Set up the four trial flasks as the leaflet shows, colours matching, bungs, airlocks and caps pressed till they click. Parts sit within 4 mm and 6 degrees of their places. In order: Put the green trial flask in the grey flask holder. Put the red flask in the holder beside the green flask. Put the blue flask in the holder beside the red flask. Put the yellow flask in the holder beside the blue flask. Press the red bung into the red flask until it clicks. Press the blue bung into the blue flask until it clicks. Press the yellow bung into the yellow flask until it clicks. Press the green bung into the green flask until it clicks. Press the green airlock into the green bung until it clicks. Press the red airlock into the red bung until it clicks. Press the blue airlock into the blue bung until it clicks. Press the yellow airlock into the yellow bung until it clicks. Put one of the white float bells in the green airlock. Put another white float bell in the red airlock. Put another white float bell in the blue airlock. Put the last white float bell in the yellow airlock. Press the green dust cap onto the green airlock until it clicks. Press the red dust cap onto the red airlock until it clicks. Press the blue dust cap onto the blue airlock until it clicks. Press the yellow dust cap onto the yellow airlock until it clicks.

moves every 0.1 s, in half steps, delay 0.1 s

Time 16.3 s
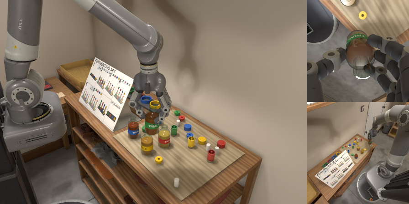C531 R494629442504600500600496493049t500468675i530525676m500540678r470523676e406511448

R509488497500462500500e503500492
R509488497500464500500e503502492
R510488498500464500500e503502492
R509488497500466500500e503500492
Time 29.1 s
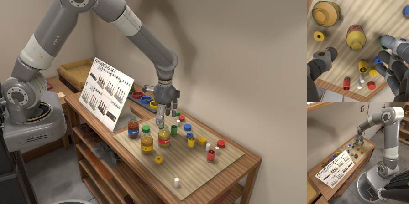C531 R508660482502600505532495595076t500450676i530548677m500549678r470548678e439526449

R502568498
R500562500t500504500i500496501m500496500r500496500
R498550500t500512500i500488501m500488500r500488500
R500538500t500512500m500488500
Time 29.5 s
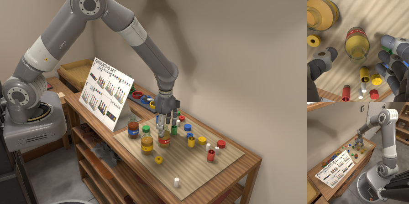C531 R509674482501600504532495595075t500450676i530548678m500548678r470548678e447532451

R500524500t500512500i500488500m500488500r500488500
R500512500t500512500i500487500m500488500r500488500
Rt500504500i500493500m500497500r500493500
R500502500t500511497i500496498m500493498r500497499
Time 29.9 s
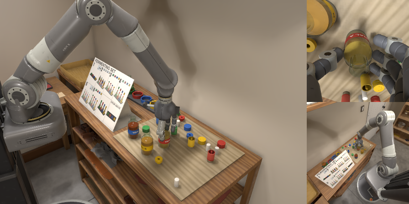C531 R509680482502600504532495595052t500462676i530533678m500537679r470533678e450535451

Rt500524492i500493496m500486496r500493497
Rt500534487i500487495m500479494r500488496
Rt500531488i500489497m500477494
Rt500531488i500485496m500470492r500490497
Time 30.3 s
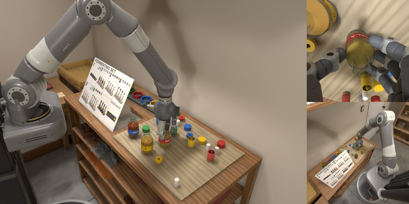C531 R509680481502600504532495595049t500467674i530527676m500540678r470525675e450535451

R500496502m500469492r500492498
R500474502
R499448506
R498426524
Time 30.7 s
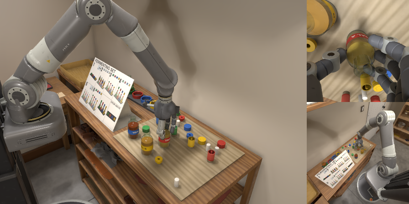C531 R509678482502600504532495595049t500468674i530526676m500540678r470522675e449534451

R501418549
R501434575500502502500
R500458593500504502500
R501480601500504500500
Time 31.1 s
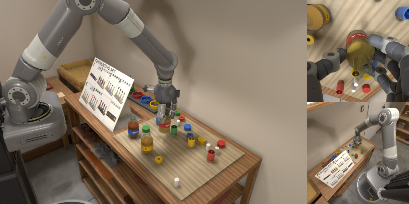C531 R509662492502600505532495594049t500468674i530526676m500540678r470522675e441528454

R499490603500504500500
R492496604500504500500
R486500605502506498500
R478502602502506498500
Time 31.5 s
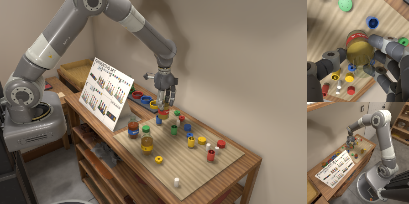C531 R508660515501600504536496593049t500468674i530526676m500540678r470522675e443532466

R473502599500504500500
R467502598500506500500
R463504598502506498500
R459504595502504498500
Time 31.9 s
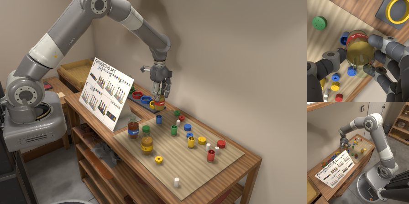C531 R502661538502600504540496592049t500468674i530526676m500540678r470522675e442536478

R455502594502506500500
R453504594500506500500
R452506592500504500500
R450504591502504498500
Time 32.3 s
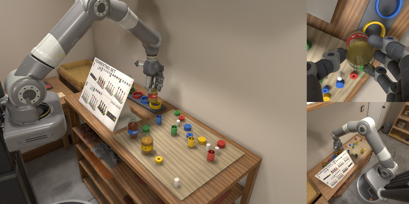C531 R492662559502600504544496590049t500468674i530526676m500540678r470522675e439541490

R448504589502504498500
R448504589502504500500
R450506591500504500500
R452506590500504500500
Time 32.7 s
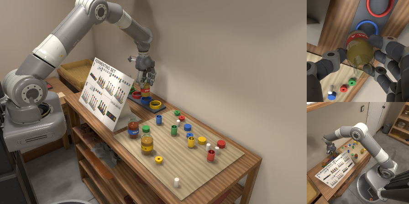C531 R481664580502600504547495588049t500468674i530526676m500540678r470522675e435547502

R451510584
R462516563
R478518541502500498500
R491510519
